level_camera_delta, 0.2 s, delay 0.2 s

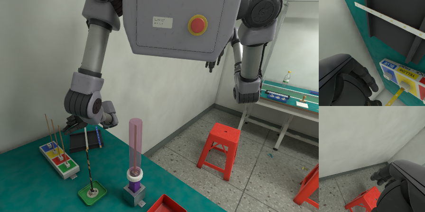R 316 228 1014, 0 100 0, 13 0 99, 96, tips 15 -12 123, 26 105 124, 5 106 125, -16 106 122, -40 102 103. L -416 523 699, -62 28 -73, 64 -36 -68, 15, tips 15 -32 125, 22 -62 125, 5 -62 125, -11 -40 66, -27 -37 59. Base. Camera 643, 3 44 90, 100 -8 0

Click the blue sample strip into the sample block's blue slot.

R500500500 L518502516498512465499t500500500i500500500m500501500r500500500l500500500 B500500500
